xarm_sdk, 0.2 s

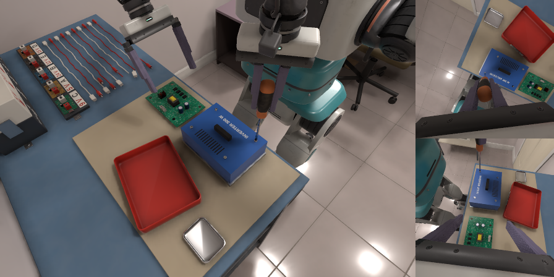R 352 -169 172, 0 50 -87, 100 0 -1, 128. L 297 105 227, 1 1 -100, 57 -82 0, 29. Base. Camera 615 302 614, -35 -45 -82, -74 67 -5
right.set_servo_cartesian([352.3, -169.3, 171.9, -179.7, -29.7, 89.8])
right.set_gripper_position(850)
left.set_servo_cartesian([296.9, 104.8, 226.8, -179.9, -0.8, 34.7])
left.set_gripper_position(191)
base.move(0.0, 0.0, 0.0)

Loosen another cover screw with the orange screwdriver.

right.set_servo_cartesian([352.5, -169.3, 171.8, -179.7, -29.7, 89.8])
left.set_servo_cartesian([296.1, 104.4, 236.8, -179.9, -0.4, 36.2])
left.set_gripper_position(1)
base.move(-0.2, 0.0, 0.0)
